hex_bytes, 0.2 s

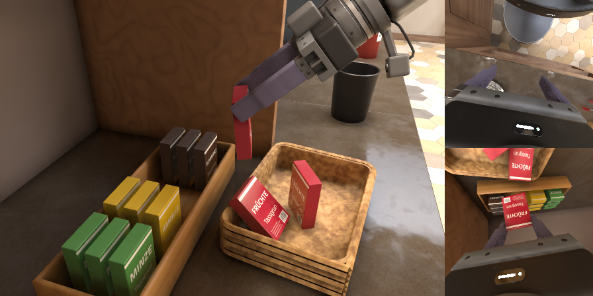R 30 197 451, -75 65 5, -8 -1 -100, 61. L 625 170 -24, 0 100 0, 95 0 -31, 110. Camera 398, 0 52 85, 100 0 0

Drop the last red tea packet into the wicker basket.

97D77064F6FF78171377A8057FD7FF800800800000
